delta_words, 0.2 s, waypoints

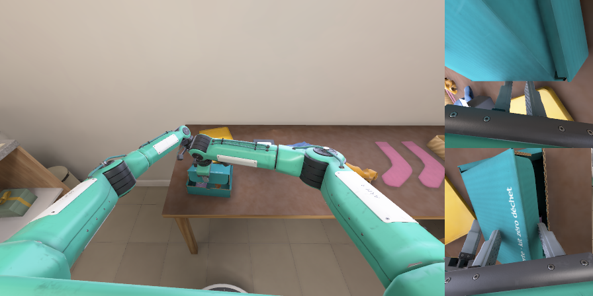R -68 620 466, 2 98 20, -10 20 -97, 59. L -70 688 586, 62 76 -20, -56 61 56, 20. Base. Head 3 44. Camera 742, 0 70 71, 100 0 0

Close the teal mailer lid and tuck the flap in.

R down 8 near 2 tipaway 3 close 1 L right 0 tipaway 0 open 1 B500500500
